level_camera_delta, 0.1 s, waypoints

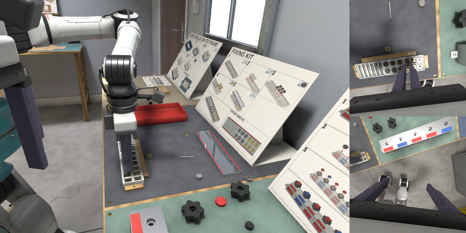R -197 199 189, 0 100 0, -16 0 -99, 128. L -115 387 488, 0 100 0, 28 0 -96, 11. Base. Camera 412, 1 44 90, 100 -3 0

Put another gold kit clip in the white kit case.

R500500501 L500499500499500500508 B500500500
